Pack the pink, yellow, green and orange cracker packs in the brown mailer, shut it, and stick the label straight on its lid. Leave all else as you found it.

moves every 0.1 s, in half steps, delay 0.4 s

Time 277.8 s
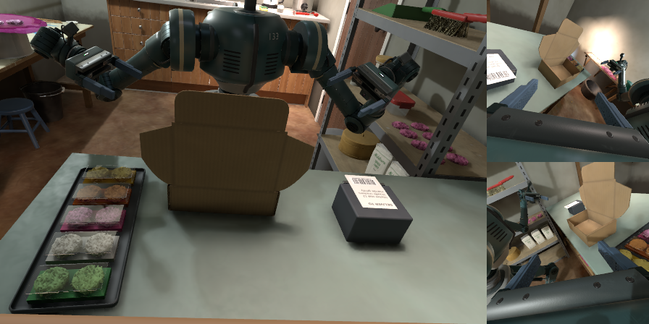C534 R434573432592531476471511405110e391605502 L570567430417529453445467576110e619611501

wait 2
R503500497
R509498495500498500500
R516498491500496500500e498502482
R521498487503496501500e500502473
R528496483503494501500e499502469
R534494481503494501500e497498465
R540494479503492501500e497498459
R544494480501492504500e498496454
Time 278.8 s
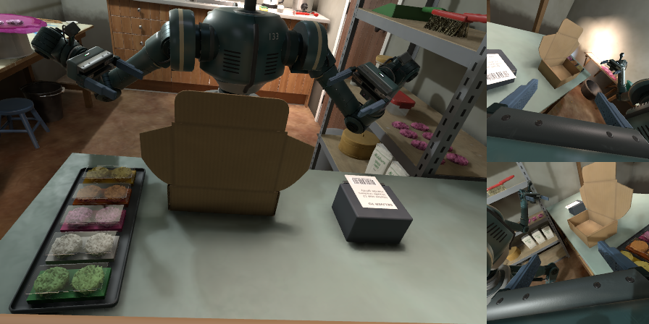C534 R436573431592531478473511404110e391605499 L570567430417529453445467576110e619611501

R550492478502492506500e497492451
R554490479502492508500e498488446
R556490478502492508500e496484442
R559490479503494510500e496478442
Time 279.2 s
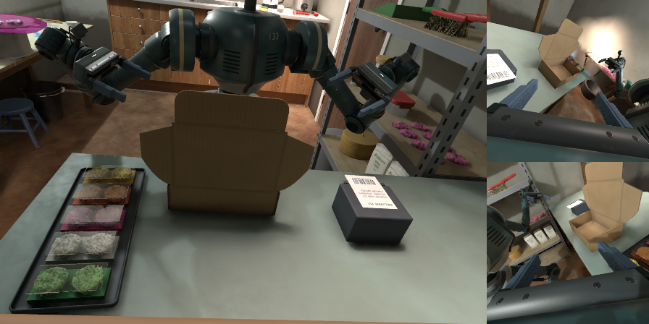C534 R444572427593532483478513403110e391605491 L570567430417529453445467576110e619611501

R559490481502494512500e496472442
R558492486500496515500e498466442
R557494486501498516500e495464445
R552496486502500518500e493456450
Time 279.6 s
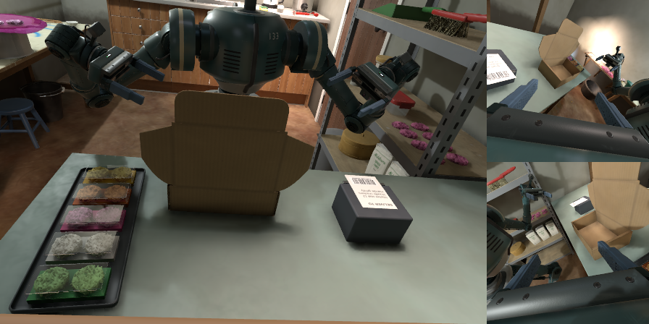C534 R455570422592538489483513402110e390601479 L570567430417529453445467576110e619611501

R548498487500502519500e494450454
R542500487498506520500e494448460
R536504487498508520500e494446466
R529506485498510520500e492442473
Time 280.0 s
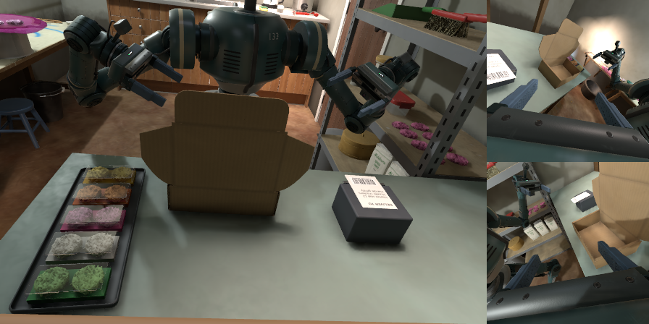C534 R467569419587548492484513402110e389593467 L570567430417529453445467576110e619611501

R520508485498514520500e491442480
R512508484498516520500e489442487
R502510480497518518500e488442495
R493510479497520516500e483444507
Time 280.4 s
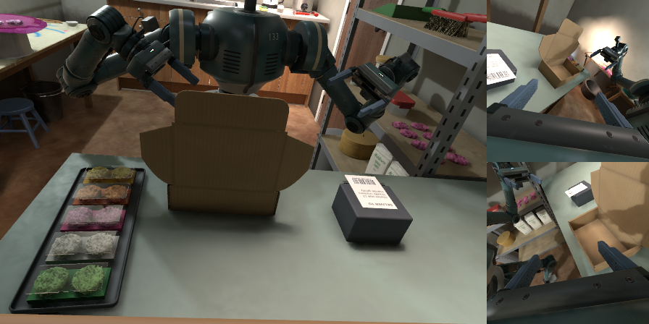C534 R476569416579560489479510403110e387582460 L570567430417529453445467576110e619611501

R487510479496522514500e483448514
R481508479495524512500e485456517
R474510479497526509500e486460521
R471510480496526508500e488466523
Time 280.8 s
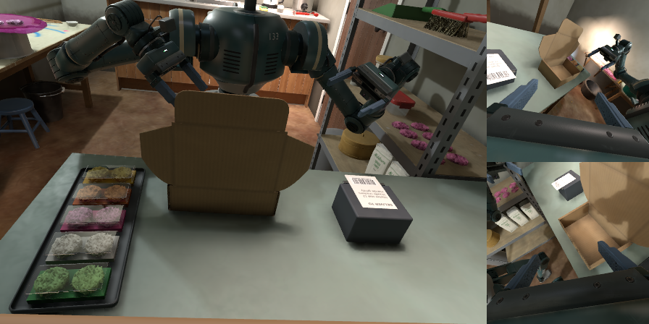C534 R478571413569570479466504406110e385570459 L570567430417529453445467576110e619611501

R469508481495524506500e488470527
R467506481497524503500e488474529 Le499498504
R467506483498524501500e489482531
R468504485497522499500e490490528
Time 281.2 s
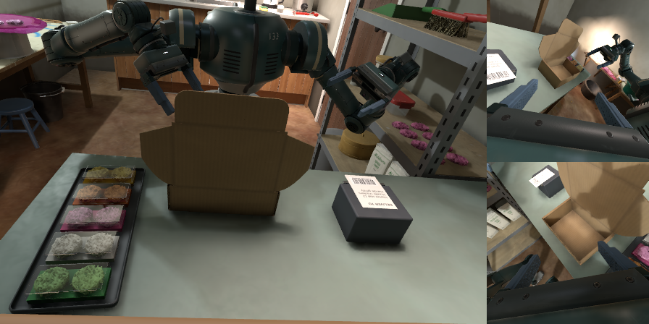C534 R473573408558574466450499413110e382561463 L570567430417529453445467576110e619611501

R470504486497520497500
R471504488497518497500
R474506491499516496500
R477504493499516496500e495500523
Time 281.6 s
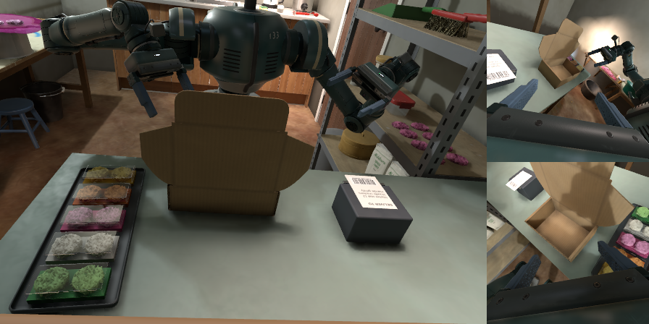C534 R467574404550574455436496423110e380557469 L570567430417529453445466576110e619610501

R479504494499514496500e495504518
R484502495498512494500e495500516
R486500496498510494500e495498516
R489502497499506496500e495498512
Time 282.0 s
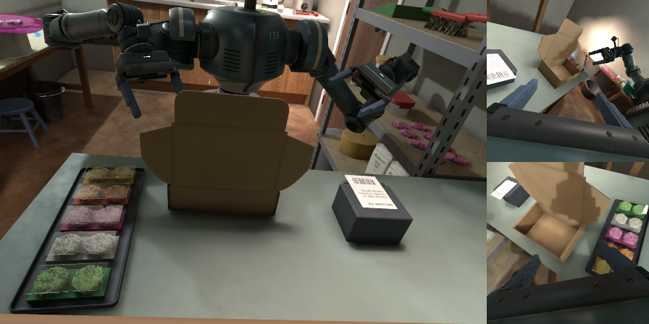C534 R461575402545572447426497433110e378556474 L570567430417529453445467576110e619610501

R493502498499504498500e499510504 Le498500501
R496500499
R500500500499502498500
hold
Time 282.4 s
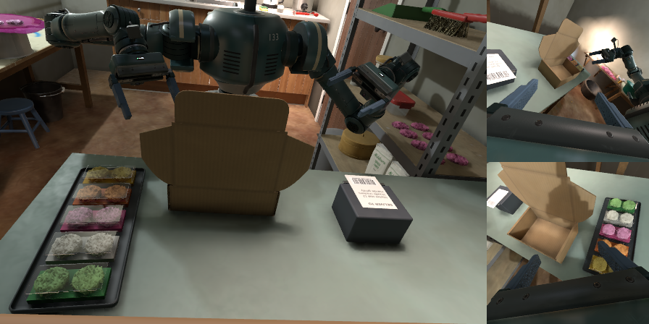C534 R458576401544570443421499438110e377556478 L570567430417529453445467576110e620611500

hold
hold
hold
B499498502
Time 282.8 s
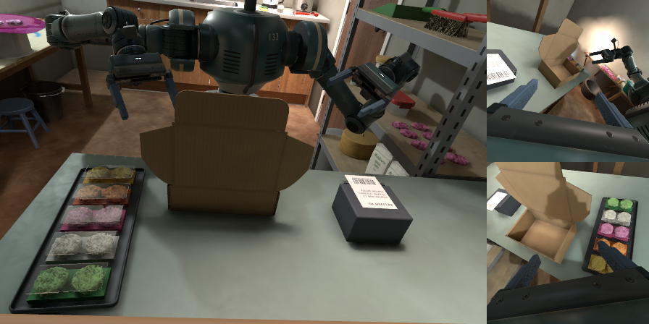C534 R457576401544569442420500440110e377558478 L570567430417529453445467576110e620611500

B498494506
B496490510
B495486514
B494483517
B493479521
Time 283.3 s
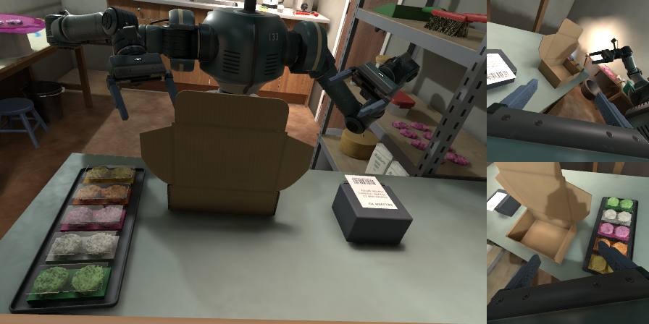C534 R457576401544569443421500439110e376557477 L570567431417529452444467576110e619611501

B491476524
B490472528
B489470531
B488467533
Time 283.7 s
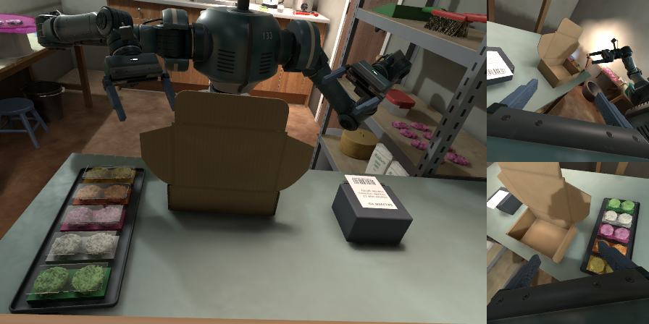C534 R455576399547569445424500435110e371557472 L566567435420529447440467573110e612611508

B488465535
B487463537
B487461539
B486460540
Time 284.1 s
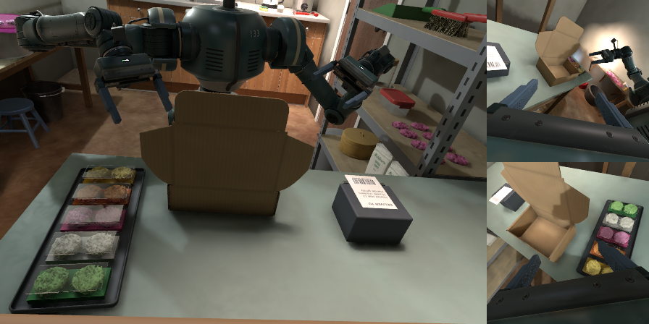C534 R453576397551569449429500429110e363557462 L561567442424529441434467568110e600611518

B486459541
B486459541
B486459541
B486459541
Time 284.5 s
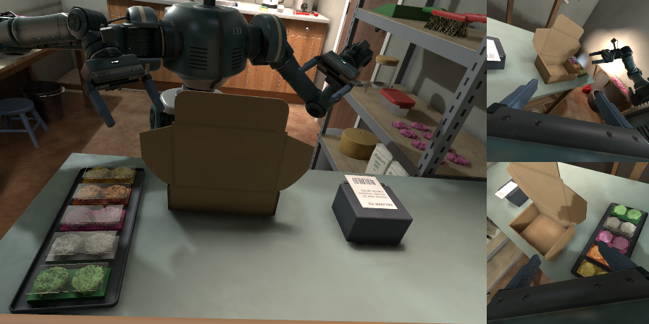C534 R450576394556569455438500422110e353557448 L552567450431529433427467560110e582611531

B486460540
B487461539
B487463537
B488464536
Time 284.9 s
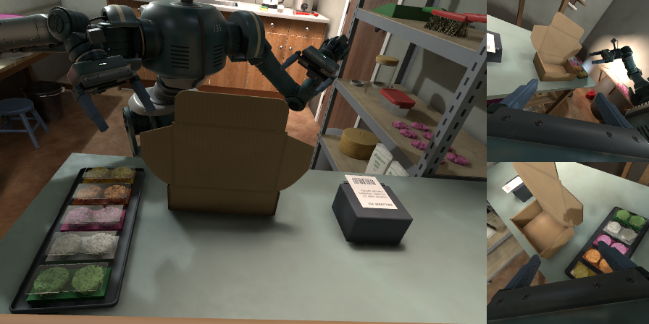C534 R447576389562569463449500414110e345557432 L541567459441529425420467550110e562611541

B489467533
B489469531
B490472528
B491475525
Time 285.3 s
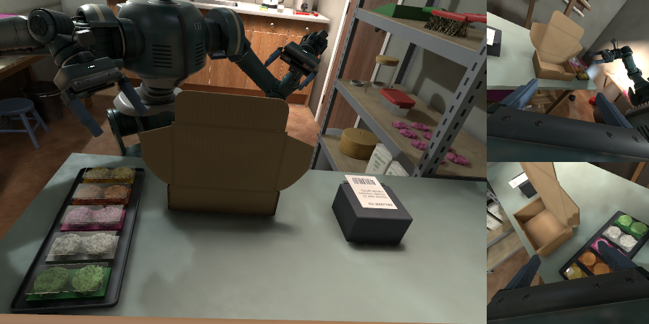C534 R445576386565569469457500410110e339557417 L532567464448529420416467542110e543611549

B493479521
B494483518
B495486514
B496490510
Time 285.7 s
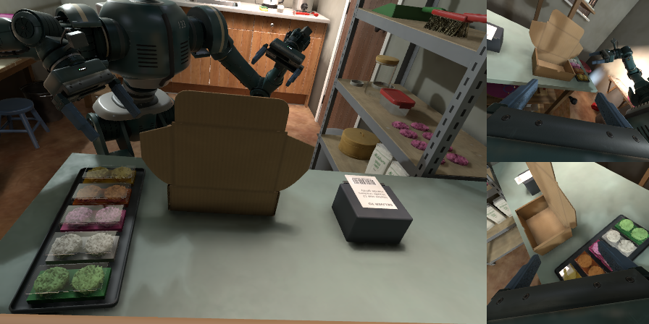C534 R444576382568569475465500406110e335557405 L523567468456529415412467534110e528611553

B497494506
hold
hold
hold
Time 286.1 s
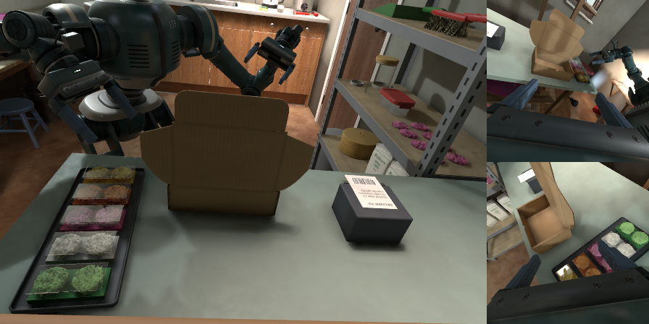C534 R443576381569569478469500405110e334557398 L520567469459529414411467531110e520611555

hold
R499502496500500500460
R499508477501496502460
R496518455501490504460
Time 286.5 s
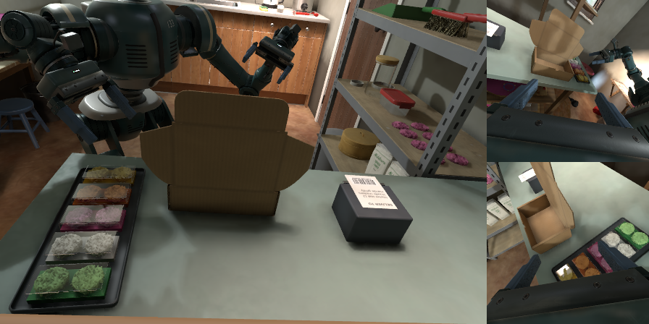C534 R443576381569569478469500405110e334557398 L519567469459529414411467531110e519611555

R495528432500484506461
R492534416501482508500
R493536410501482508500
R492536408501480508500
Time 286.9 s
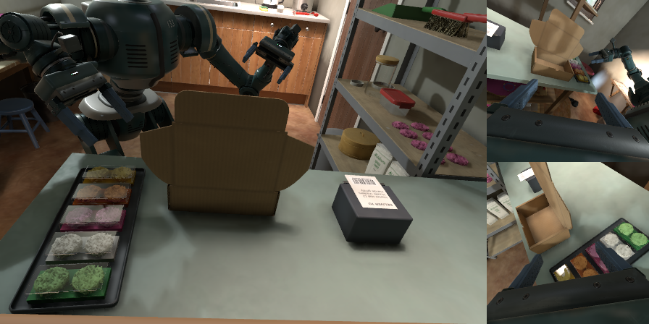C534 R443578376569570480472500404092e334558398 L519567469459529414411467531110e519611555

R492536408501480508500
R492534408501480508500
R493534410501482508500
R490534409501482508500
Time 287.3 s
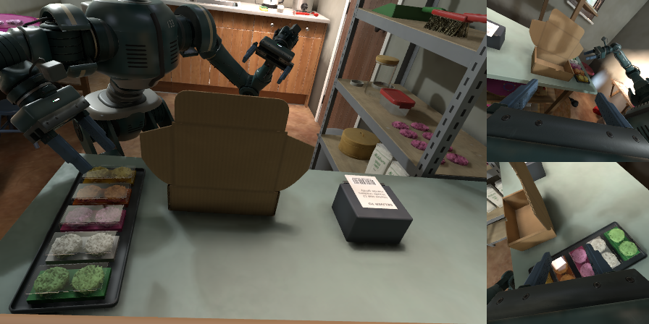C534 R442585358567574490485499401062e338558394 L519567469459529414411467531110e519611555

R490536409499482509500
R491534411499482509500
R492530423500484506500
R495524439500488506500
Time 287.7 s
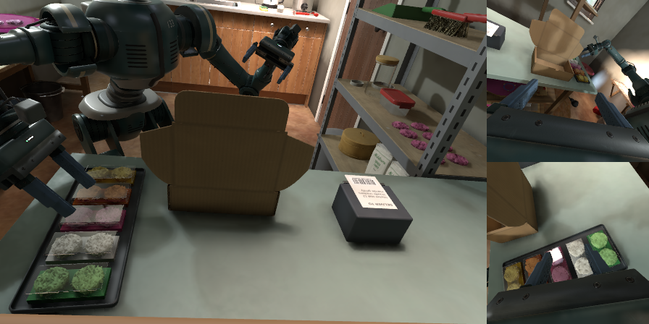C534 R440592339563578500499500400062e349559387 L519567469459529414411467531110e519611555

R497514465e539496485
Re511492496
R497500497
R497500499
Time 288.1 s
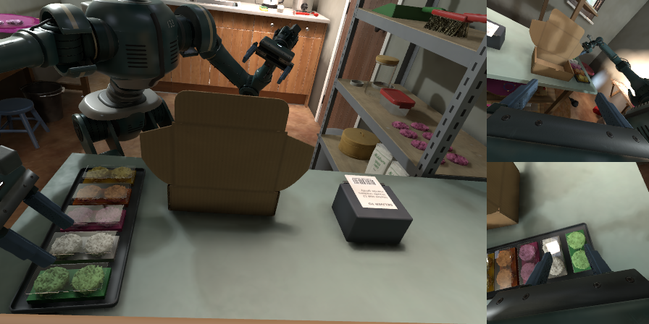C534 R439598323559580507511501401062e364560380 L519567469459529414411467531110e519611555

R502504499500500500500
R516516497
R530532495500498500500
R532542496
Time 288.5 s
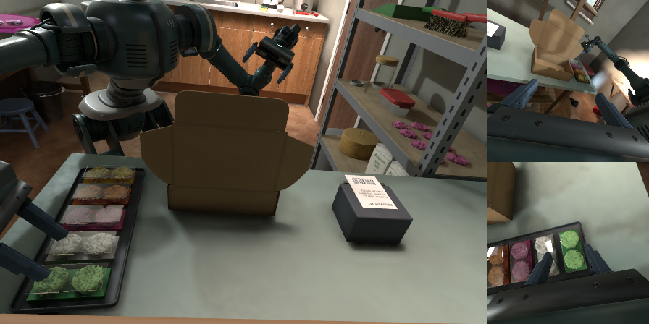C534 R439599322558581507512500401062e365559380 L519567469459529414411467531110e519611555

R525542498
R516540499
R511540501
R506526500
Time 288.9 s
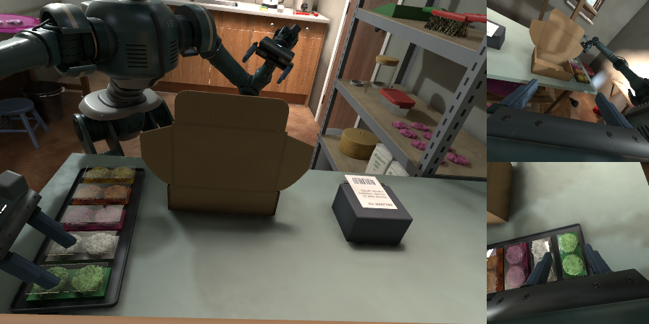C534 R444605321558581508513501401062e370561379 L519567469459529414411467531110e519611555

hold
hold
R501500502500500500497
R500500500500500500496
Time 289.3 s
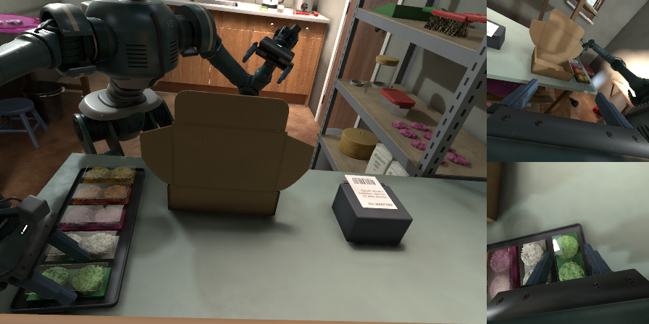C534 R446612321558581508512500401062e372564379 L519567469459529414411467531110e519611555

R500500500500500500497
hold
R501500502500500500497
R500500500
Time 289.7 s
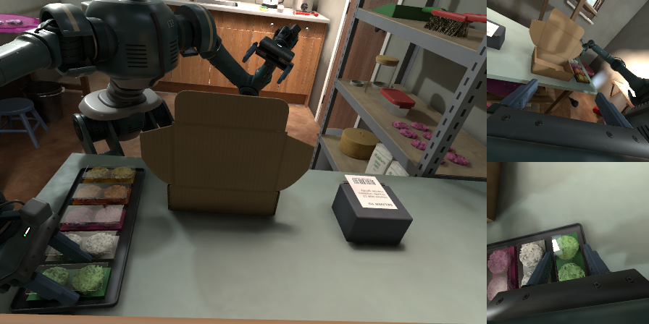C534 R446612321558581507512500401058e372564379 L519567469459529414411467531110e519611555

R500500500500500500497
hold
R500500500
hold
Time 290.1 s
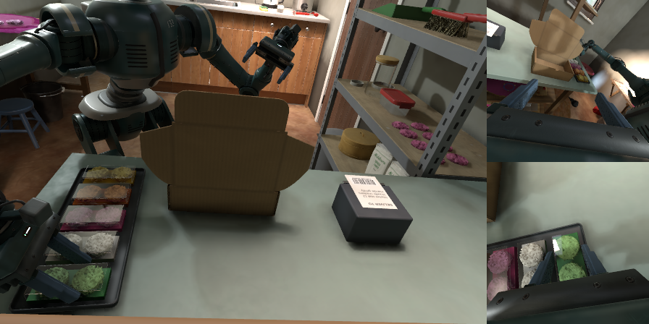C534 R446612321558581507512500401052e372564379 L519567469459529414411467531110e519611555

R500500500500500500497
R500500500500500500496
R500500500500500500508
R500496500
R498472501
R495446506500502500500
R498440532498512501500
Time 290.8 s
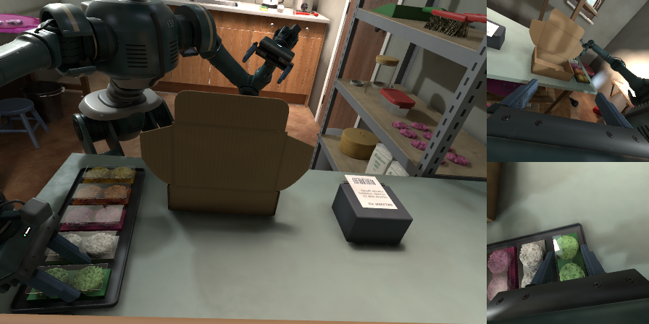C534 R446612321558581507512500401049e372564379 L519567469459529414411467531110e519611555

R501452563500522500500
R504468587500528500500
R506478599499532498500
R509484606499534498500
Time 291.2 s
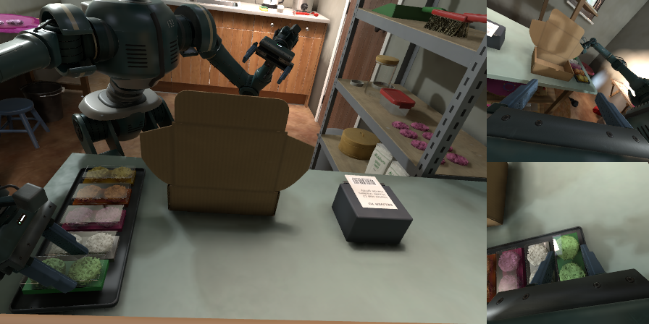C534 R446604323558581505509500400049e368561379 L519567469459529414411467531110e519611555

R509482606501534497500
R510482606502534499500
R508484604502536499500
R510482604502536499500
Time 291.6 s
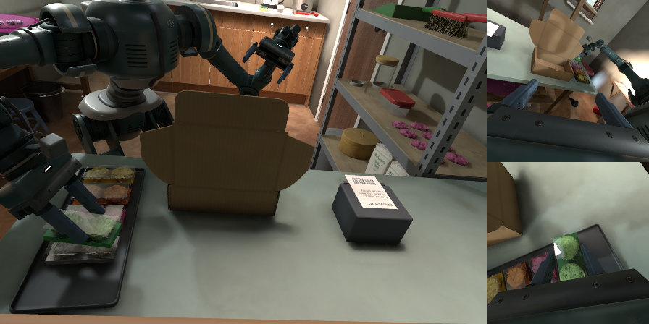C534 R447598343558581491487499401049e351559386 L519567469459529414411467531110e519611555

R511482601502536499500
R516486591500538500500
R523488579500538500500e552488473
R531490559502538499500
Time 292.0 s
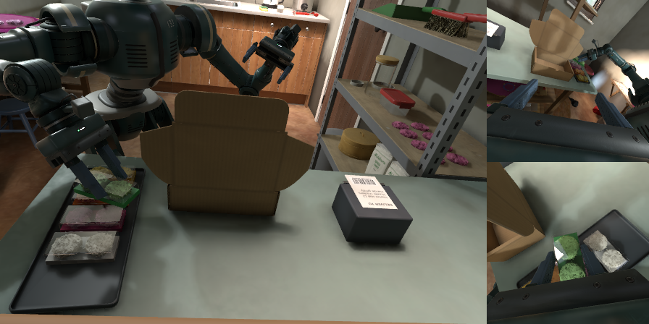C534 R448595364555581477462499407049e345558389 L519567469459529414411467531110e519611555

R537492543502540499500
R544498526500540500500
R550498513500538500500
R554498504500538500500
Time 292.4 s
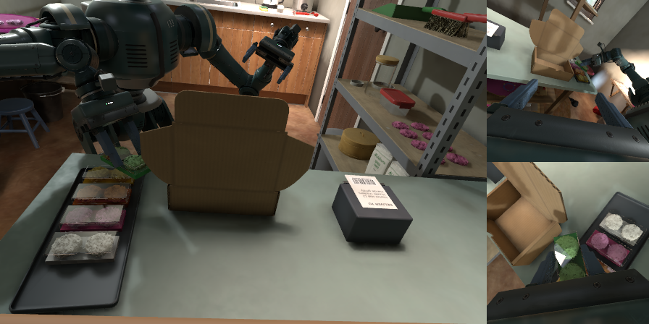C534 R452592381547581464439500420049e354556384 L519567469459529414411467531110e519611555

R555500501499540498500e607488487
R556500499497538499500e606486496
R556500499497538499500
R556500499499538498500
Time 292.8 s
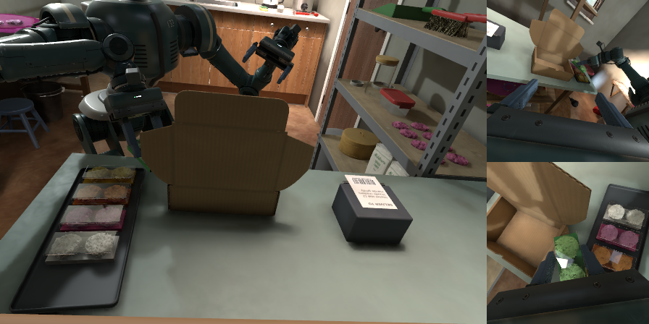C534 R464592385533581452418500443049e376554378 L519567469459530414411467531110e519611555

R554500500500538500500
R554500500500538500500e591482522
R554500500497538499500e584464528
R548500499497532499500e573458531
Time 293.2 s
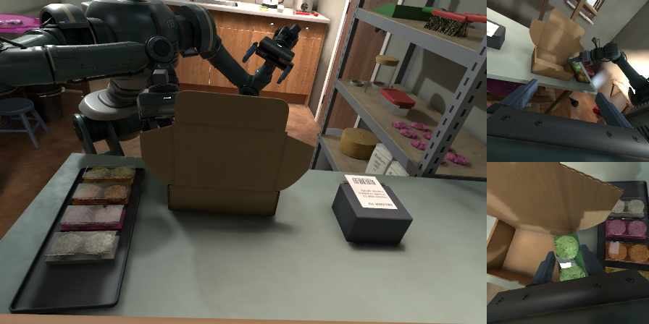C534 R474592385521581445406500465049e398552378 L519567469459530414411467531110e519611555

R540500500499526498500e558462530
R525498500499516498500
R511498501500508500500
hold
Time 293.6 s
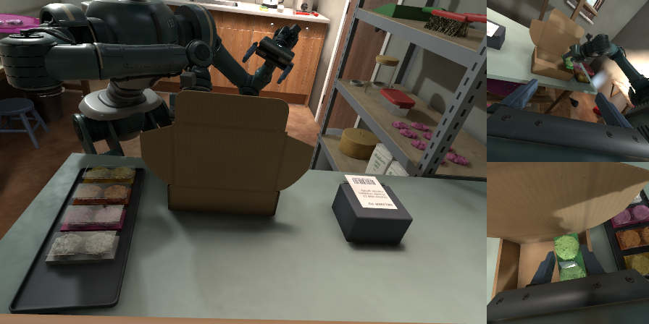C534 R485592385505581441400500490049e415547384 L519567469459529414411467531110e519611555

hold
R499528498
R501556496500498500500
R500576494
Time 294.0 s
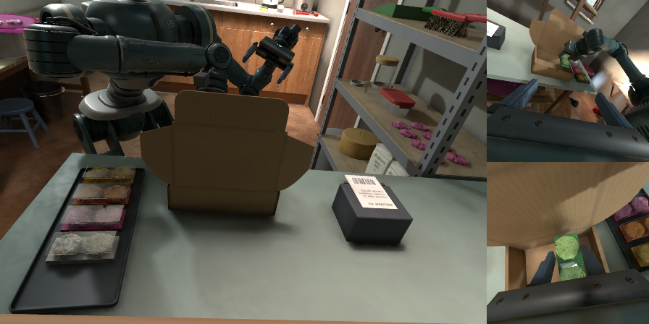C534 R488592385501581441400500499049e420544387 L519567469459529414411467531110e519611555

R501578496
R501568496500498500500
R501552497502498499512
R499528498
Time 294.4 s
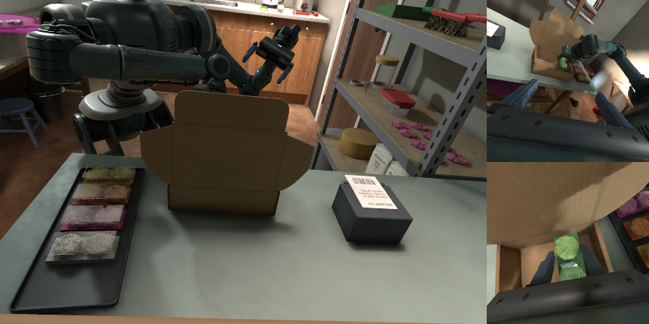C534 R489602384501581441400500498049e420549386 L519567469459529414411467531110e519611555

hold
R500500500
hold
hold
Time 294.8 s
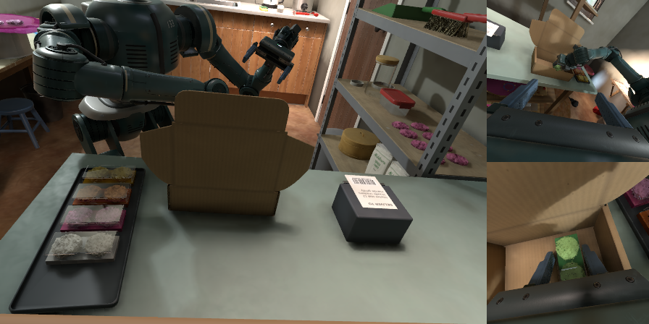C534 R489613384501581442400500497061e421554385 L519567469459529414411467531110e519611555

R501472504
R498442507
R491422511500492500500
R482424510500482500500e465456490
R473444508500470500500e449462485
R468470506500466500500
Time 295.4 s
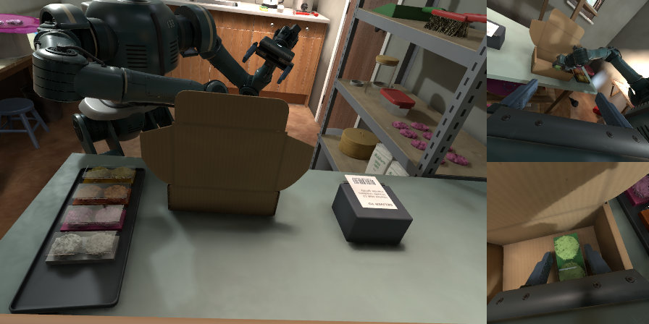C534 R489609384502581441400500497061e420552385 L519567469459529414411467531110e519611555

R466490505501464502500
R467490502501462502500
R468490504500462500500
R466490505500464500500
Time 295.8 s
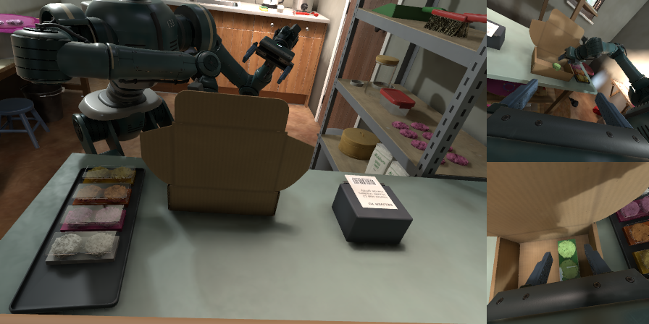C534 R484596386511581442402500482061e411545382 L519567470459529414411467531110e519611555

R466492505503464501500
R466490505503462501500
R466490506500462500500
R464490507500462500500
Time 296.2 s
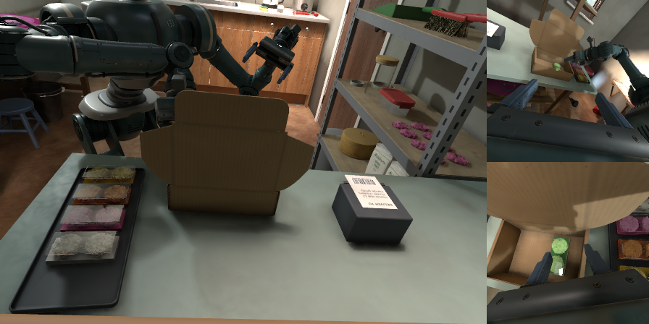C534 R478594387526581447410500456061e396545379 L519567469459529414411467531110e519611555

R464492505501464502500
R464492505503464501500
R463494508503462501500
R458496507500462500500
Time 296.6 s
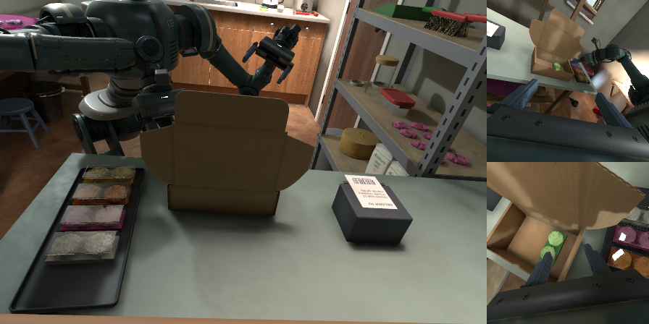C534 R470591388539580456425500434061e380547378 L519567469459529414411467531110e519611555

R454504506500462500500
R452508507503462501500
R447514506503462501500
R444518507500462500500
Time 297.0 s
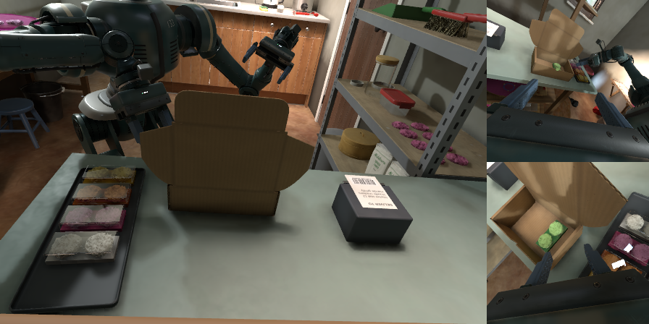C534 R462590389549581468446500416061e363550381 L519567469459529414411467531110e519611555

R439522507500462500500
R439524507500462500500
R437526507501462502500
R437524507501462502500
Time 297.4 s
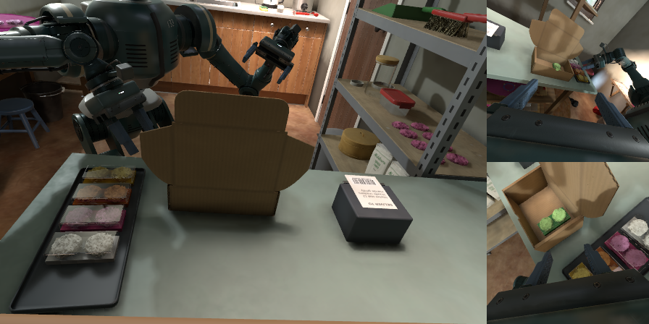C534 R452592390556581483470500405061e345555389 L519567469459529414411467531110e519611555

R446520507500466500500e456518547
R458516505500474500500e467516536
R475510502500484500500e483512520
hold
